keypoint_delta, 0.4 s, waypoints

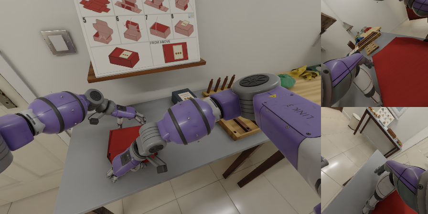R -120 499 185, -4 98 17, -92 3 -38, 96, tips 16 -13 122, 24 106 124, 7 107 125, -10 40 66. L -138 476 386, 11 99 3, -96 12 -26, 96, tips 15 13 123, 24 -105 124, 6 -107 126, -10 -40 66. Base. Head -15 42. Camera 531, 0 67 74, 100 0 0

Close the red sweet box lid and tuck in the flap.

R497465516496501498504500501t499501501i500500500m500500500r500500500 L500500500t500500500i500499500r500500500 B500500500
